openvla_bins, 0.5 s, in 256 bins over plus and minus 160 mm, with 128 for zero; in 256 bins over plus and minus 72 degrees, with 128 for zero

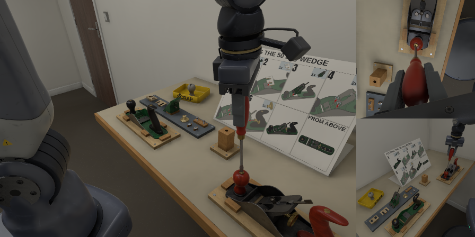R 123 -7 426, 16 82 55, -43 56 -71, 28. Base. Camera 464, -7 -86 -51

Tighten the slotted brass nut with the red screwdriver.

135 127 130 128 139 141 3 128 128 128
